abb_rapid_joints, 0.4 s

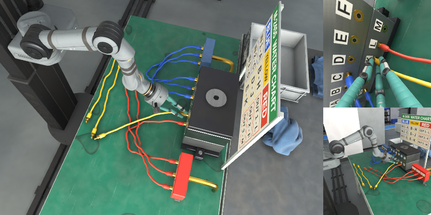R joints 50 -54 66 104 19 -51 -137, 749 -100 73, 81 -1 -59, -31 -86 -41, 21. Torso joints 829. Base. Camera 717 -647 1081, -6 48 -88, 97 23 6
MoveAbsJ [50.2,-54.1,65.9,104.4,18.9,-51.5,-137.3], vmax, fine, tool0;
g_MoveTo 20.8;
Set_torso [829.0];
Set_base [0.0,0.0,0.0];

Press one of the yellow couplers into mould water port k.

MoveAbsJ [50.8,-54.7,66.1,105.0,18.8,-52.9,-136.6], vmax, fine, tool0;
g_MoveTo 10.3;
